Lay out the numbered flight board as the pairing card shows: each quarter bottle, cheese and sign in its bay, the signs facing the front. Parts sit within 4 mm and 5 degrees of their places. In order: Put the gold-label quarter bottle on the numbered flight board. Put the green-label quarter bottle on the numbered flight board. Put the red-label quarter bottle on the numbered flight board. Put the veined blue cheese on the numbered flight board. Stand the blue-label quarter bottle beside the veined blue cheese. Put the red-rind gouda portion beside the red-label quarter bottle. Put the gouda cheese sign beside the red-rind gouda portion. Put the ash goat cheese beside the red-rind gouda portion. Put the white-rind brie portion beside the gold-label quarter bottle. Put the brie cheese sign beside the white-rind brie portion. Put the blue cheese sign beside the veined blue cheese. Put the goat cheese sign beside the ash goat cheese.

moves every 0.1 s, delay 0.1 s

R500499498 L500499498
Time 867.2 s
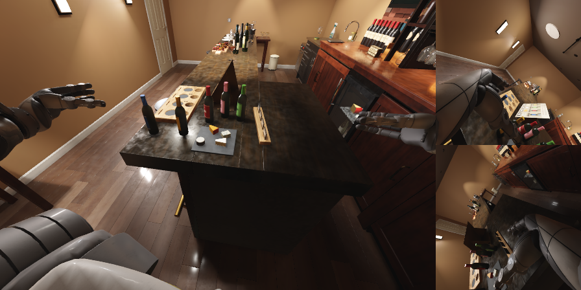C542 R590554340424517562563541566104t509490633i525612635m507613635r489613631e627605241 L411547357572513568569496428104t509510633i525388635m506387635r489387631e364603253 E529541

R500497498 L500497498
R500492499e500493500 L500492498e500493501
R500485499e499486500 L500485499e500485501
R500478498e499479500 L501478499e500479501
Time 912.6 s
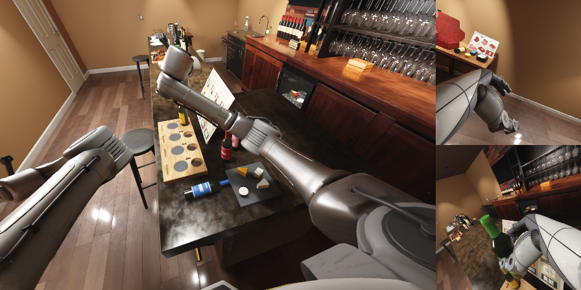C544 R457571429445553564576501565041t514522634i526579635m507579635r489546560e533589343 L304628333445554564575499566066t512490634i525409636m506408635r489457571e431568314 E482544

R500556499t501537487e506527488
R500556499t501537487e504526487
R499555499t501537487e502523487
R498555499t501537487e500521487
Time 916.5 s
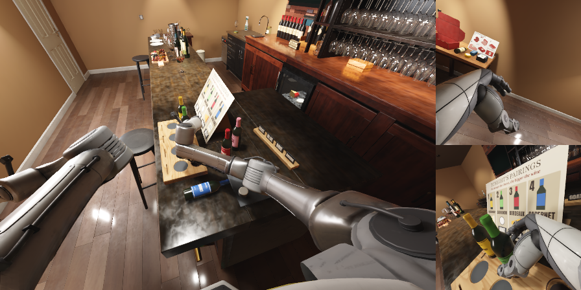C544 R455630430445555563576501565066t512510634i526592636m507592635r489544571e534612329 L304628333445554564575499566066t512490634i525409636m506408635r489457571e430568314 E482544

hold
R508497492t500501500e508501501
R516495484
R526493472
R531488465t500498500i500502500m500502500
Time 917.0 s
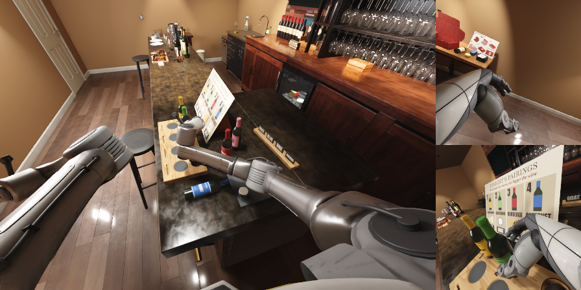C544 R461629424445555563576501565066t512510634i526592636m507592635r489543571e541615327 L304628333445554564575499566066t512490634i525409636m506408635r489457571e430568314 E482544

R525472472500499500500t499495500i500505500m500505500e529506497
R516455486500498500500e518491509
R510445494500497500500e510484515
R510444494500497500500e508483514
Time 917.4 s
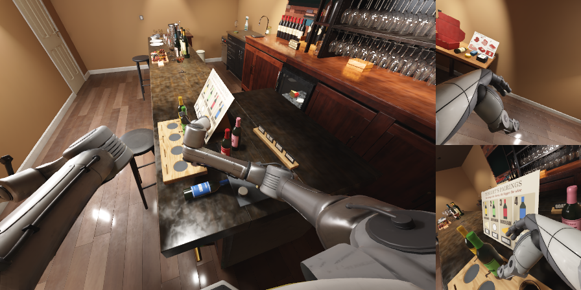C544 R468617417444555562575502566074t511506634i526597636m507596635r489543571e550615329 L304628333445554564575499566066t512490634i525409636m506408635r489457571e430569315 E482544

R515446491500495500500e514484513
R524450487500493500500e523486510
R535459482500491500500e536491504
R542468478500489500500e547494498
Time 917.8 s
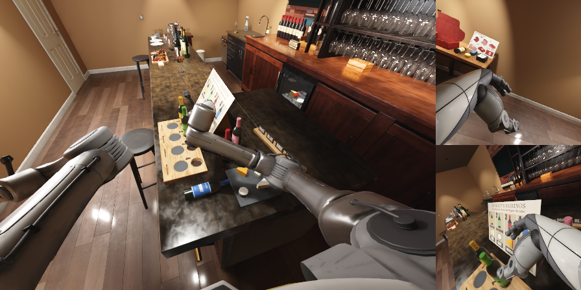C544 R475596412439555558570502572075t511505634i526597636m507597635r489543571e561610332 L304628333445554564575499566066t512490634i525409636m506408635r489457571e430568314 E482544

R548479476500487499500e557497490
R550487475500486499500e562497483
R550494475500486500500e566497476
R550499474500486500500e567495470
